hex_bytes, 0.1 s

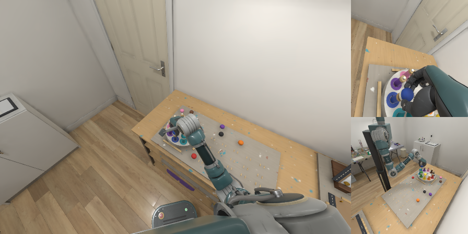R -3 574 356, 0 100 0, -36 0 93, 23, tips 15 26 124, 24 64 125, 6 65 125, -10 43 56, -22 42 51. Base. Camera 716, 0 78 63, 100 0 0

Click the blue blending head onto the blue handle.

800800800800800800E9A8008008008017F27FE800800800800800800800800800800800800
